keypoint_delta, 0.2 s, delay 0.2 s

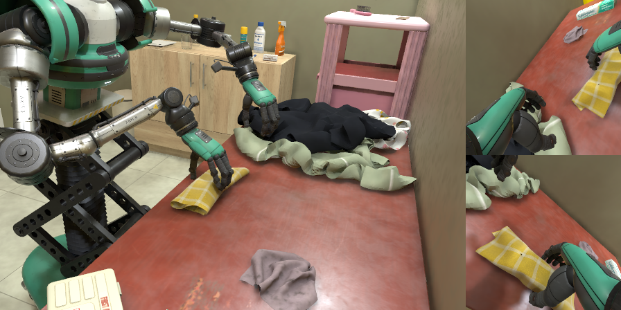R -36 457 846, -1 100 0, 94 1 -34, 71, tips 15 4 125, 21 89 126, 4 89 125, -13 90 122, -28 90 109. L 87 380 1029, 0 100 1, -68 -1 74, 60, tips 15 -9 124, 21 -84 125, 4 -85 125, -13 -85 122, -27 -87 109. Base. Camera 1234, 2 42 91, 100 -5 0

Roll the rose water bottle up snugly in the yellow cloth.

R500500500519500493482499507t500509500i500489500m500489500r500488500l500492500 L500500500t500500500r500500500l500500500 B500500500
